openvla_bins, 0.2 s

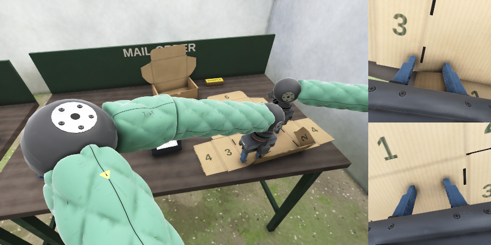R 367 41 808, 2 74 67, 96 -21 19, 55. L 250 130 710, 0 70 72, 96 -21 20, 55. Base. Camera 1416, -3 -74 -67

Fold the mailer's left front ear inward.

128 128 128 128 128 128 127 129 129 125 126 129 127 127 128 128 128
